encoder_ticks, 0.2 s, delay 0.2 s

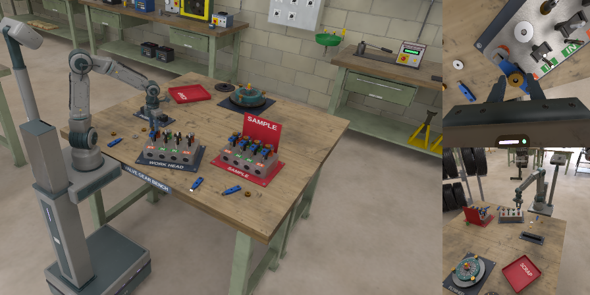R joints -27 4 -61 122 4 57 -21, 364 -194 1133, -1 0 -100, -25 -97 0, 39. Torso joints 591. Base. Camera -781 -1297 2050, 72 42 -55, 54 -84 6
1744,2091,1353,3434,2088,2695,1803,39,591,0,0,2048

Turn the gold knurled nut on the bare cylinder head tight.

1797,2086,1410,3438,2078,2690,1308,39,591,0,0,2048
